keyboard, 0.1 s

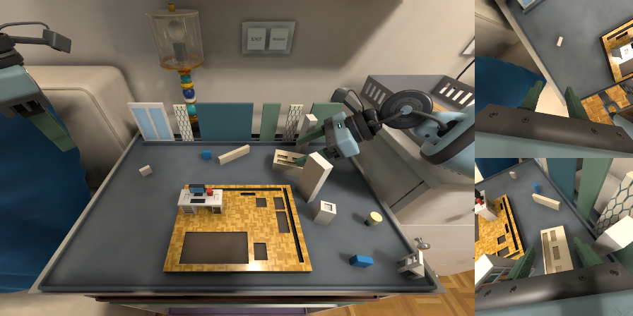R 171 312 339, -69 69 21, 28 0 96, 76. L -323 195 250, 1 100 1, 74 0 -68, 45. Base. Head 0 45. Camera 391, 0 71 71, 100 0 0

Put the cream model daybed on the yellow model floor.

R> f12
